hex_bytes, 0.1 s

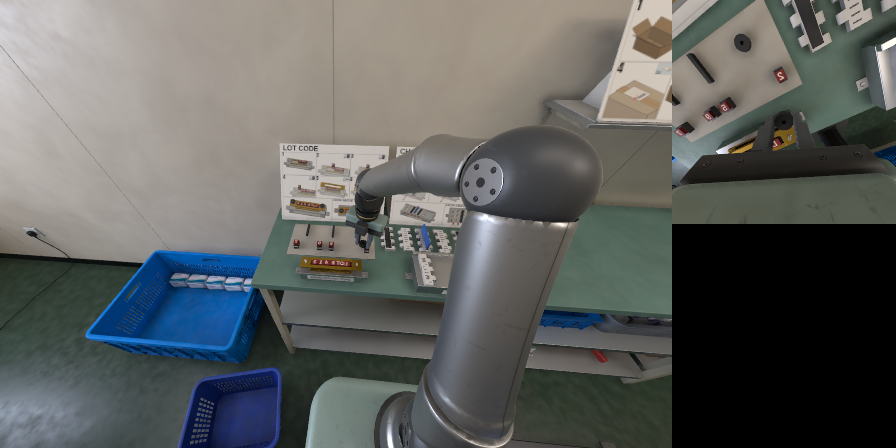R 87 545 468, 0 100 0, 88 0 -47, 26. Camera 652, 0 70 71, 100 0 0

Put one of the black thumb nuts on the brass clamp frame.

73A7FE81480280875BFFF
